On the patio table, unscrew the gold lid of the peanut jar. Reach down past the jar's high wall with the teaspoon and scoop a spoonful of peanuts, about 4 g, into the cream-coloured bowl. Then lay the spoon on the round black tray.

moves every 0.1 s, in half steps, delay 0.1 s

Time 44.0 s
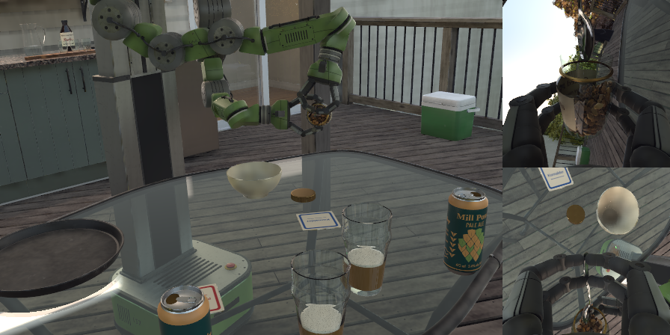C519 R545580589471593477407478529000t518490629i518507628m482509630r482492629e487525611 L553590630600505497494597476066t519541646i518459646m482458646r482540646e468584706

hold
hold
hold
hold
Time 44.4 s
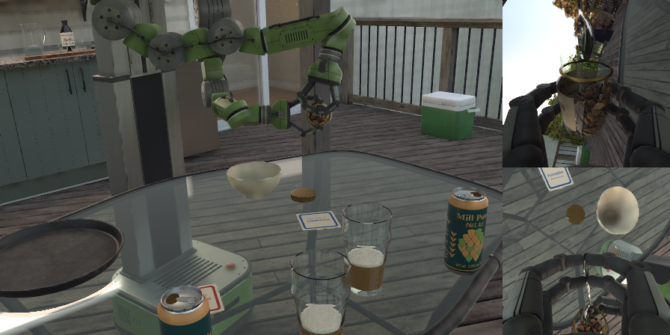C519 R545580589471593477407478529000t518490629i518507628m482509630r482492629e487525611 L553590630600505497494597476066t519541646i518459646m482458646r482540646e468584706

hold
hold
hold
hold
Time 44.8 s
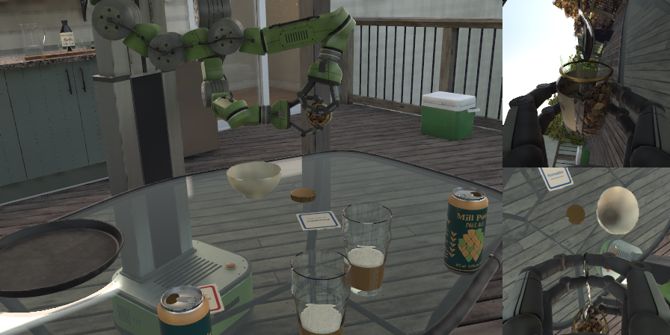C519 R545580589471593477407478529000t518490629i518507628m482509630r482492629e487525611 L553590630600505497494597476066t519541646i518459646m482458646r482540646e468584706

hold
hold
hold
hold
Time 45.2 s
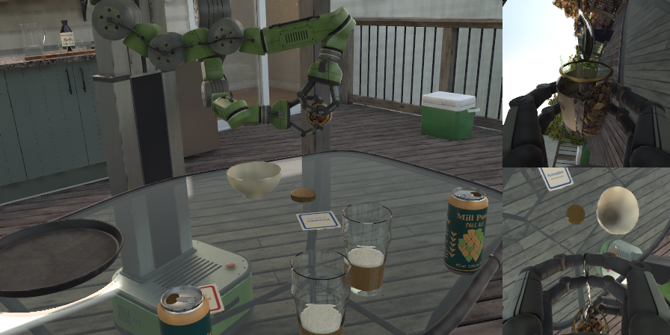C519 R545580589471593477407478529000t518490629i518507628m482509630r482492629e487525611 L553590630600505497494597476066t519541646i518459646m482458646r482540646e468584706

hold
hold
hold
hold
